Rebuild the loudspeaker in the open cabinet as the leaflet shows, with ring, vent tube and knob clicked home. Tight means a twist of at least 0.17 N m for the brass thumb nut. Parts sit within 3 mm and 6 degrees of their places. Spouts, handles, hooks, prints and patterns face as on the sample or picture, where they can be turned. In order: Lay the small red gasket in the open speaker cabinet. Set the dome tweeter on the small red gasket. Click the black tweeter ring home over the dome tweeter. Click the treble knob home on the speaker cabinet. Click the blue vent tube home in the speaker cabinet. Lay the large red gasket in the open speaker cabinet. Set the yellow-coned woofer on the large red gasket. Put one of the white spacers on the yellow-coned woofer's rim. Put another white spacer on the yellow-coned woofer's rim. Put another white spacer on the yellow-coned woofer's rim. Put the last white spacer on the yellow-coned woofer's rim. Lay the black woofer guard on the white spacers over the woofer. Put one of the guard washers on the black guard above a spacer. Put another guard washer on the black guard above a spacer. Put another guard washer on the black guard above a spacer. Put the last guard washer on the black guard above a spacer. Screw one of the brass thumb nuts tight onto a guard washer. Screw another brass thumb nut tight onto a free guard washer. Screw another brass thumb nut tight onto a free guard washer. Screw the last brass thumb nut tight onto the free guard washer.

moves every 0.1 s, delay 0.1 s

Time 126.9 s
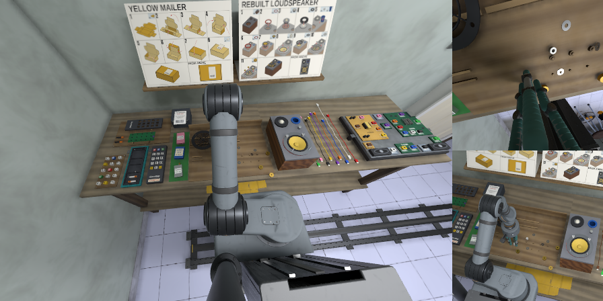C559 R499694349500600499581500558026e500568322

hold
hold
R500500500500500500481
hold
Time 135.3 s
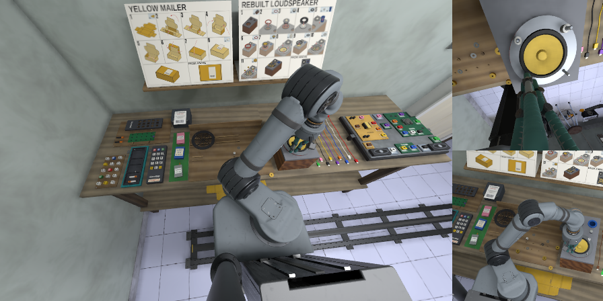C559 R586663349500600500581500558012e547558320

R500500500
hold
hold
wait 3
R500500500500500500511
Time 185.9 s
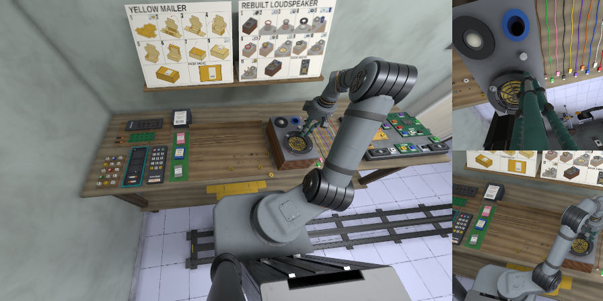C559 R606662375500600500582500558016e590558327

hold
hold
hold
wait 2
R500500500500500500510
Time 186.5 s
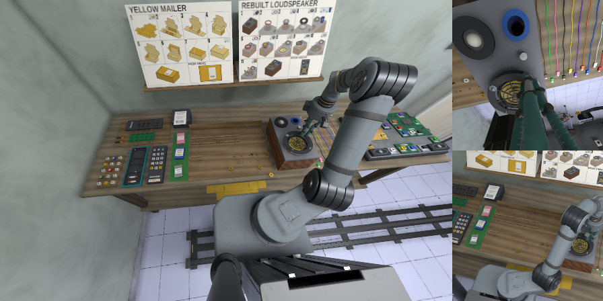C559 R606661374500600500582500558016e590558326

R500500500500500500509
hold
hold
hold
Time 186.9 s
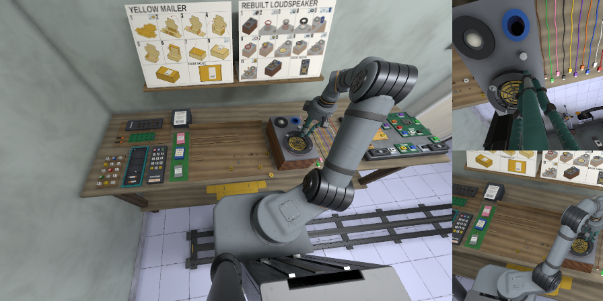C559 R606661374500600500582500558025e590558326

hold
R499495500
R498488500
R493478498500498500500
R485473496500495500500
R471476492500490500500
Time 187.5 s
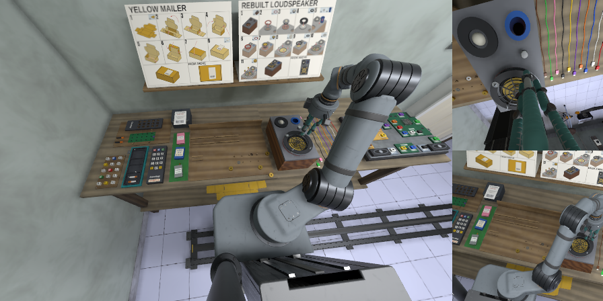C559 R604656374500600500581500559025e589556324

R459484489500486500500
R453494487499484500500
R450501486499483500500
R449507486499483500500
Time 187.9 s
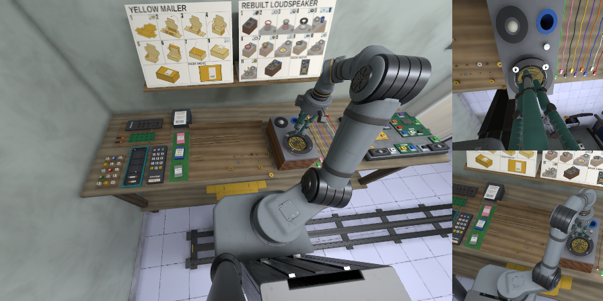C559 R586649369500600500566500575025e578549316

R450510486500483501500
R451513486500483501500
R452516486499484501500
R453518487499484501500
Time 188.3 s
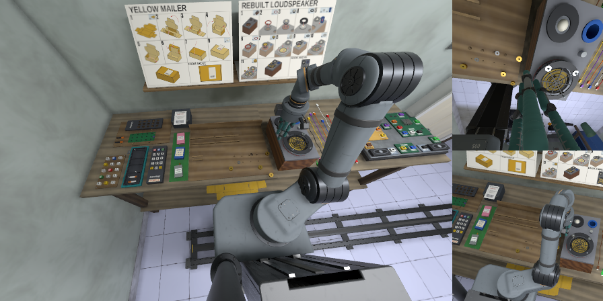C559 R564654363501600500545499589025e569547315

R453520488500484501500
R454522487500484501500
R455524487500485501500
R456527488500486501500e474511512
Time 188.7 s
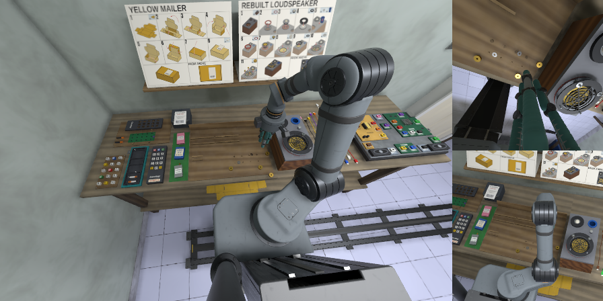C559 R544663357500600500522500597025e558549319

R458530488500486500500
R463533489500487501500
R466535491500488501500
R475534493500491501500
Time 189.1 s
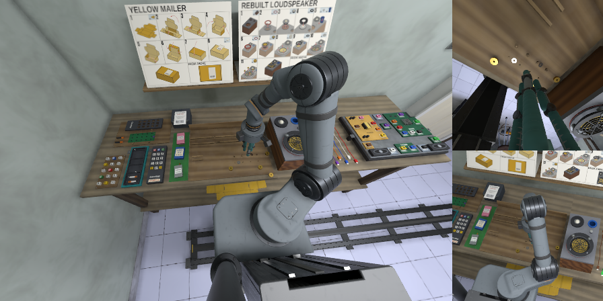C559 R527677352501600500502500600025e544556326

R484530495500495501500
R492522497500497501500
R496513499
R498506500
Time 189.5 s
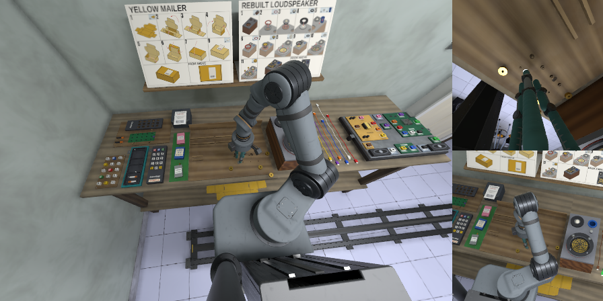C559 R520688350501600500495500600025e537561330

hold
hold
hold
hold
hold
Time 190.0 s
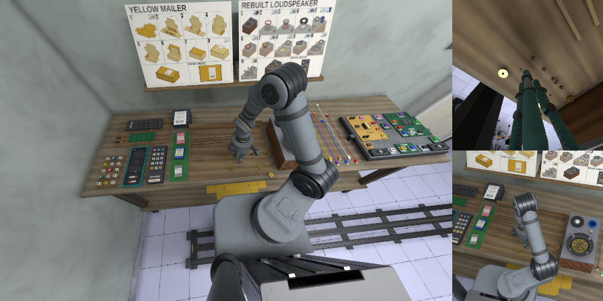C559 R520689350500600500494500600025e536562331

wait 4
R500505501
R500512501
R500516501
R500517500
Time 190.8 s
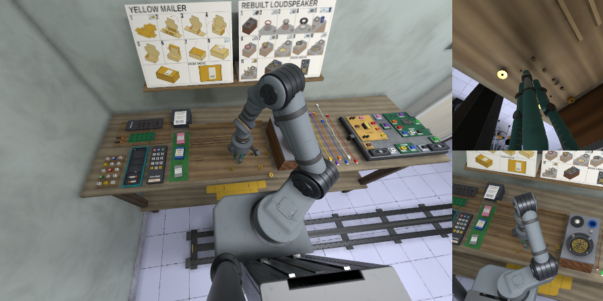C559 R520693351500600500494500600025e535566333

R500514500
R500511500
hold
hold
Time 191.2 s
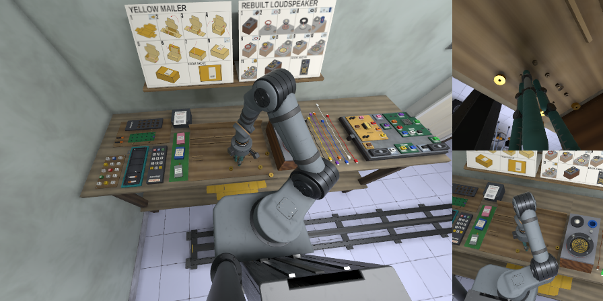C559 R520698351500600500495500600025e533569335

R500503500499500500485
hold
hold
R500503499
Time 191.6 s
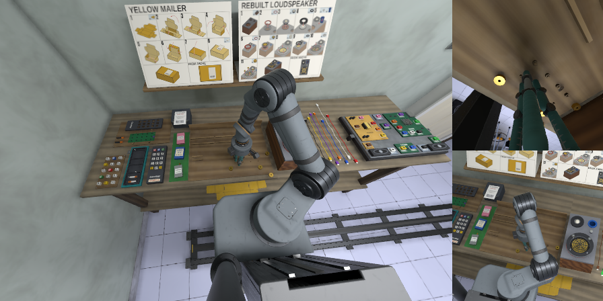C559 R520698351500600500495500600021e533569336

hold
hold
hold
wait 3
R501496499
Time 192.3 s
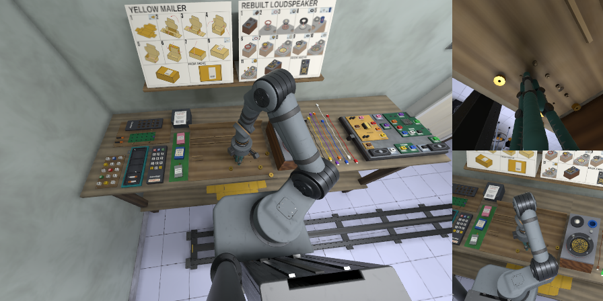C559 R520698351500600500495500600016e533569336

R502489499
R505476500
R511465500
R519460499
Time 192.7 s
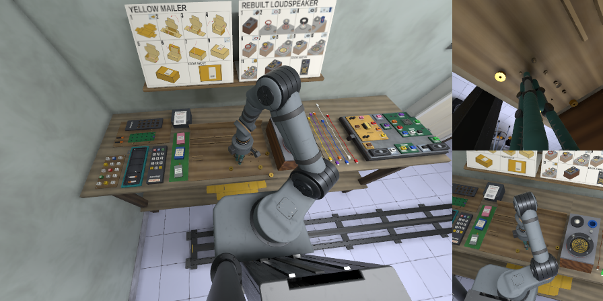C559 R521690351500600500494500600016e539561331

R527459499
R533460499
R537463500500500499500
R540465500
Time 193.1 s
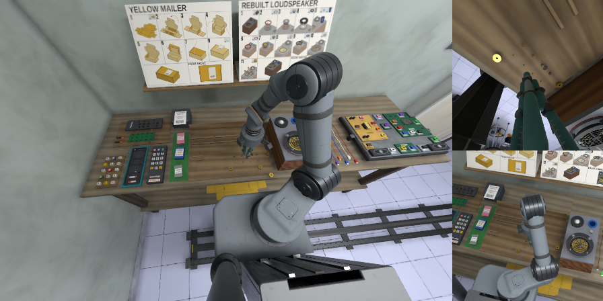C559 R533673350499600500494500600016e554550320

R542467499
R543470499
R544472499
R546475499
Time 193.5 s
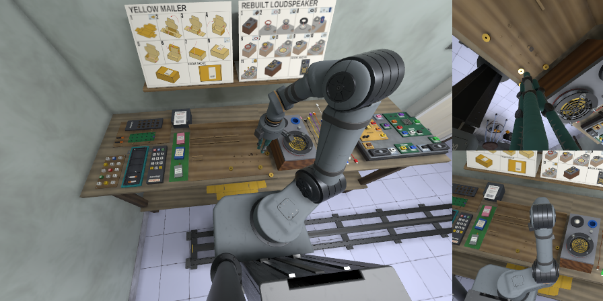C559 R549661350499600501494499600016e564546311

R548477499
R550481499
R550486500
R544495500
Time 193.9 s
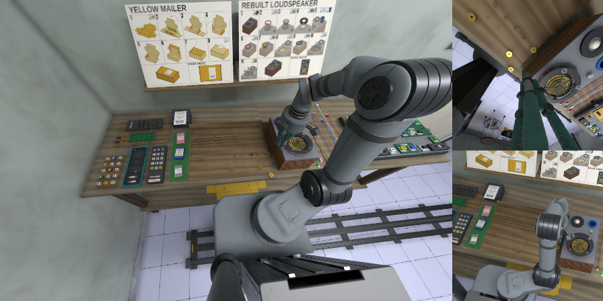C559 R572650350499600500494499600016e576544300

R536504500
R523511500
R512514500
R505513500
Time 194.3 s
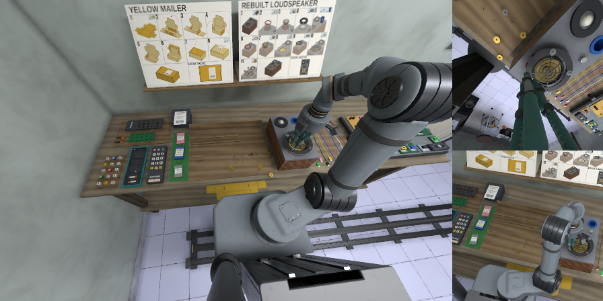C559 R584651350500600500494500600016e579545301

R502509500500500500500
R500507500
R500506499
R500504500
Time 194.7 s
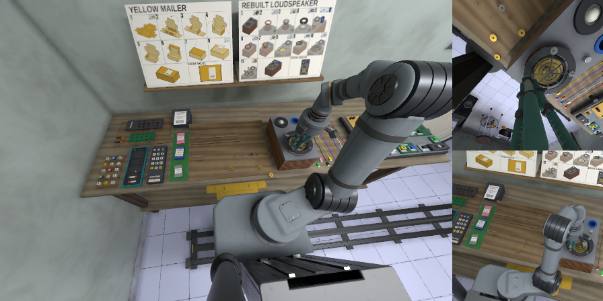C559 R586656350500600500494500600016e580546304

hold
hold
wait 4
R500501500
R499503500
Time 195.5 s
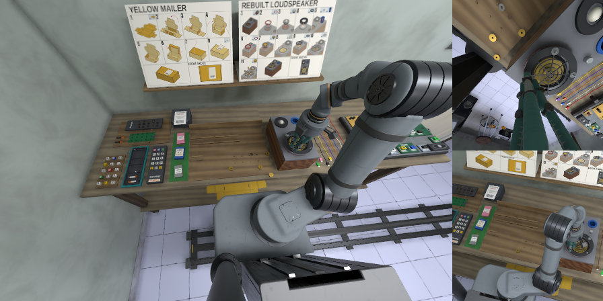C559 R586657350500600500494500600016e580546304

R499504500
R499505500
R500505499
R500505499
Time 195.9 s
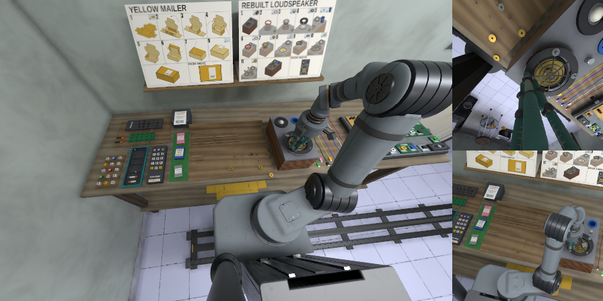C559 R586659350500600500494500600016e580546306

R500505500
R500505500
R500504500
R500504500
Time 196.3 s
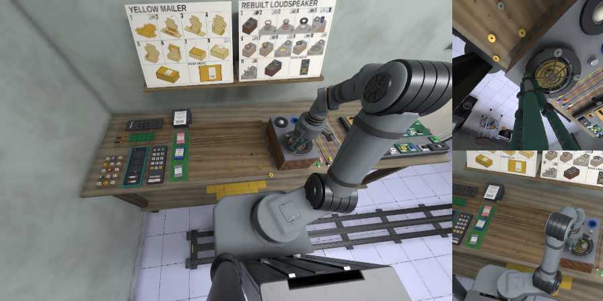C559 R586661350500600500494500600016e580547307

R500503500
R500502500
R500500500
hold
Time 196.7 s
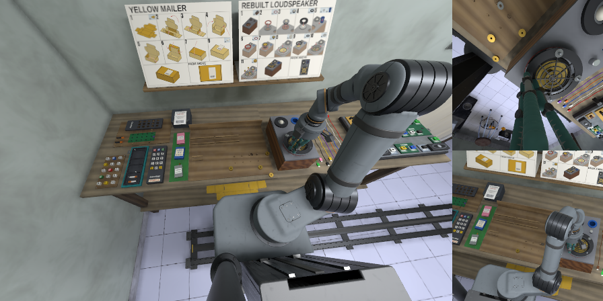C559 R586662350500600500494500600016e581547307

hold
hold
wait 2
R500500500500500500510
R500500500500500500509
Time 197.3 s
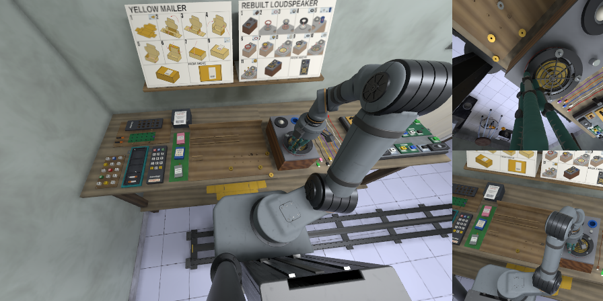C559 R586662350500600500494500600016e580547307

hold
hold
hold
hold
R500495501
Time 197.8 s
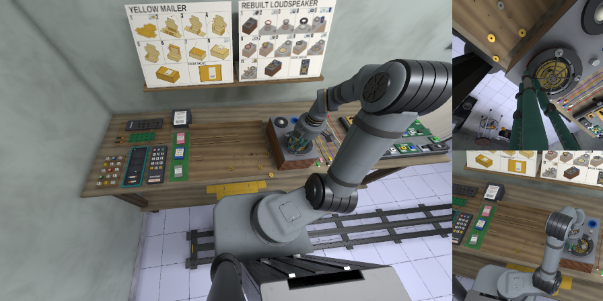C559 R586661350500600500494500600025e580547307

R499488501
R493480502500501500500
R486477504500501500511
R474484508500502500500
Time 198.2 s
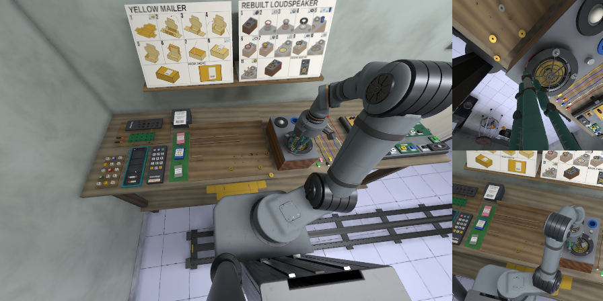C559 R583655350500600500495500600025e578545303

R463494512499503500500
R455506514499503500500
R453515515500503500500
R454522514500503500500
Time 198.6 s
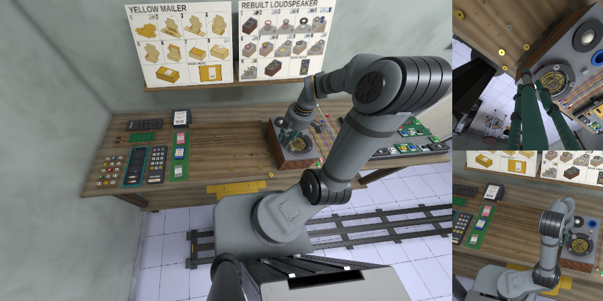C559 R567654355500600500499500600036e571545310

R458526513500503500500
R462532512501503501500
R464536511501502501500
R470540509501502501500
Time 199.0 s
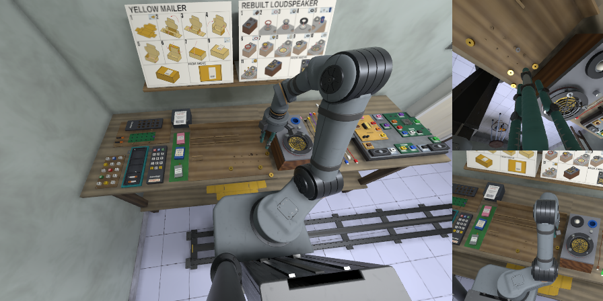C559 R549667361501600499504501600036e559551325

R477542507501502501500
R486539505
R492534503
R497524501
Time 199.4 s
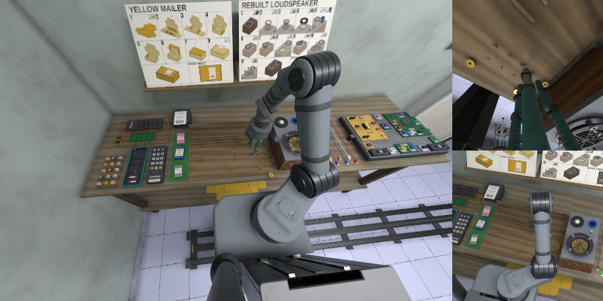C559 R541682363501600499506501600036e552558335

R500514500
R501506500
hold
hold
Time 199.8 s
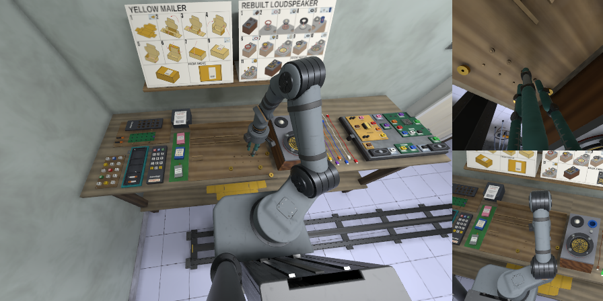C559 R540689364500600500506500600036e550563340

hold
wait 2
R500496501500499500500
R500494503500498500510
R500498506500495500500
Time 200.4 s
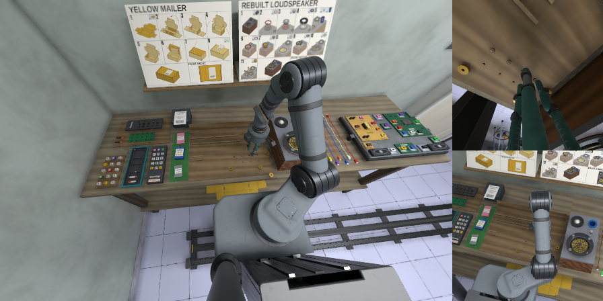C559 R540688364500600500504500600037e550562339

R501506507499492500500
R501514506500493500500e499513509
R500518504e498514508
R500516501e497512508
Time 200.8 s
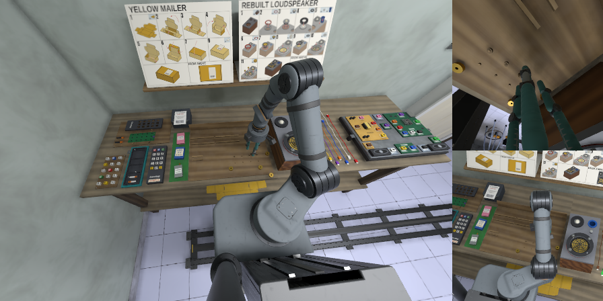C559 R540693366500600500495500600046e550566342

R500513500500500500500e498509506
R500510500
R500507500
R500504500
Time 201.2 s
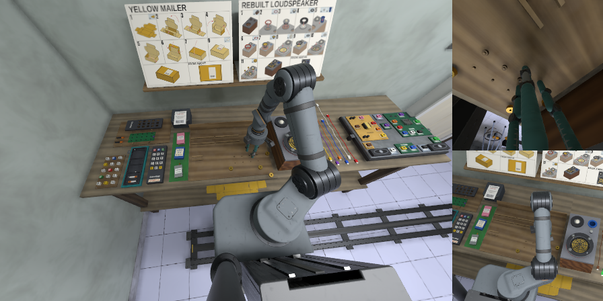C559 R540697367500600500495500600046e549570345

hold
hold
R501502500500500500476
hold
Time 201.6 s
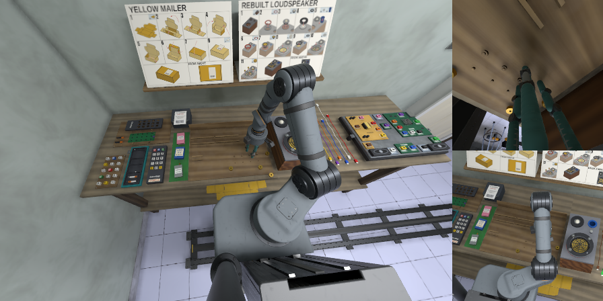C559 R540697367500600501495499600046e549570345

hold
R500502500
hold
hold
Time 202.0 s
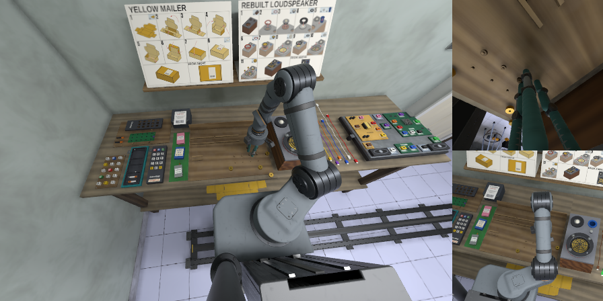C559 R540697367500600500495499600022e549570345

hold
hold
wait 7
R500502499499500500490
R500502499499500500490
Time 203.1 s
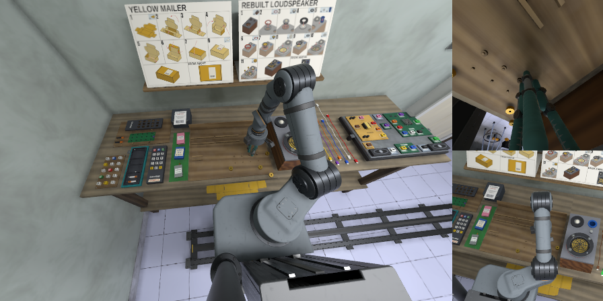C559 R540698367500600500495500600022e549570345

R500502499500500500488
hold
hold
hold
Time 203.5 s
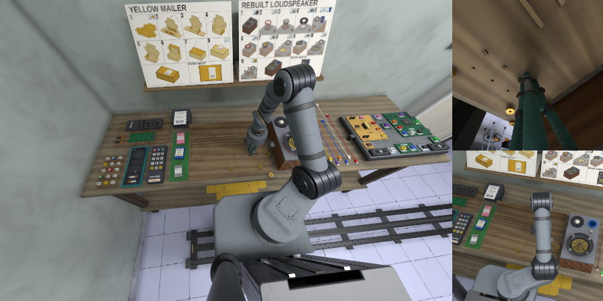C559 R540698367500600501495499600017e549570345

hold
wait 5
R501495500
R502486500
R505472499
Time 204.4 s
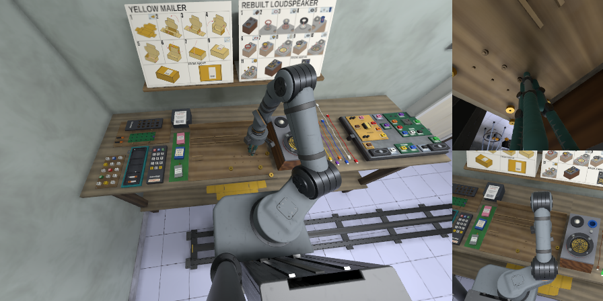C559 R541695367500600500495500600016e550568343

R510460497
R517454496
R524453495
R531455494
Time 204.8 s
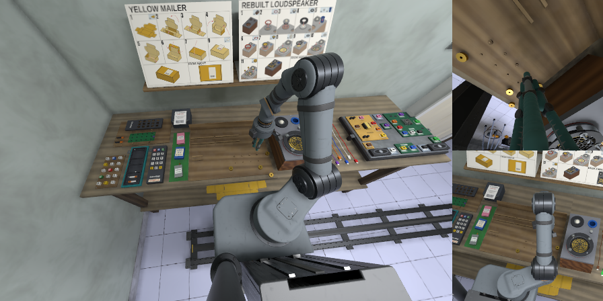C559 R547676365499600501495499600016e558555331

R536458492499500499500
R540461491
R542464491
R544467491
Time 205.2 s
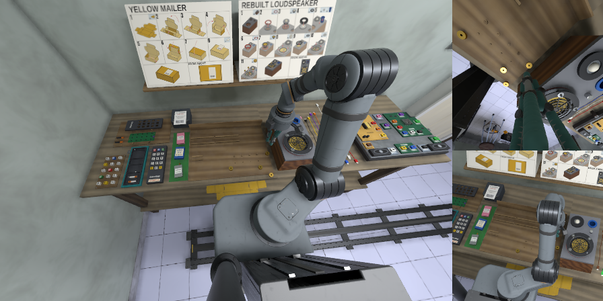C559 R564659362500600501495499600016e569547316

R547470490
R549474489
R551478489
R553484489
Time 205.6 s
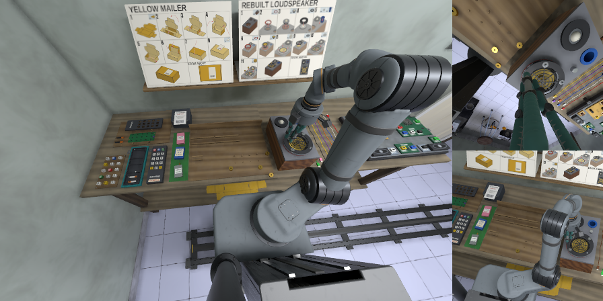C559 R584647357500600501495499600016e578545306

R553491489
R548502490
R539513492
R524520495
